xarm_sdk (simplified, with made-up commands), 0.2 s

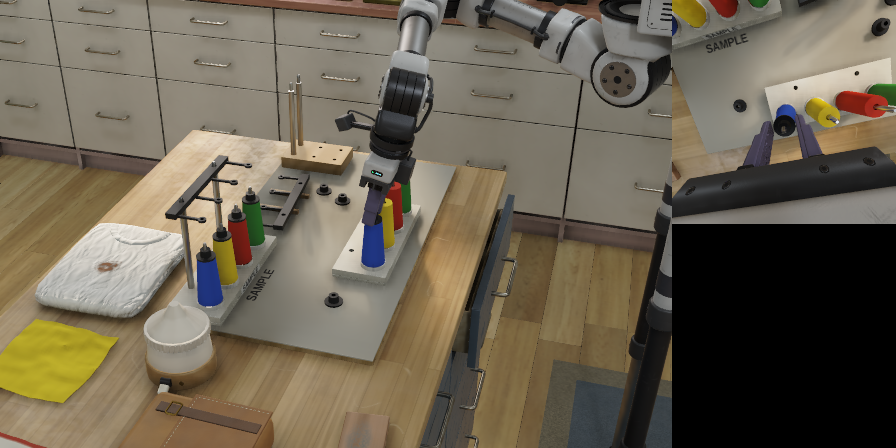R 604 281 130, 21 0 -98, 1 -100 0, 31. Base. Camera 234 1516 897, 28 -80 -52, -95 -33 -1
arm.set_servo_cartesian([603.7, 281.1, 130.0, 179.9, -12.0, 0.7])
arm.set_gripper_position(243)
base.move(0.0, 0.0, 0.0)

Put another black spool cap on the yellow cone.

arm.set_servo_cartesian([605.6, 284.8, 151.2, 179.9, -12.0, 0.7])
base.move(0.1, 0.1, 0.0)
